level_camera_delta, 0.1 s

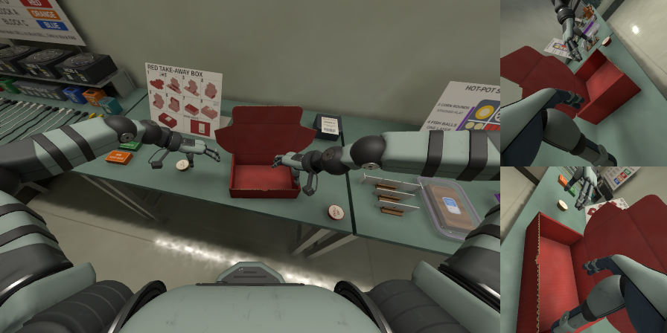R 122 482 318, -4 100 7, -69 -8 71, 81, tips 13 -10 103, 20 89 104, 5 90 105, -9 33 56. L -167 484 372, 17 98 4, -97 18 -18, 81, tips 13 11 103, 20 -89 104, 5 -89 106, -8 -34 56. Base. Head 0 54. Camera 1431, 0 81 59, 100 0 0

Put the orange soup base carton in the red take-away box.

R500500500t500500500i500500500m500500500r500500500 L500500500t500500500i500500500m500500500r500500500 B512539508
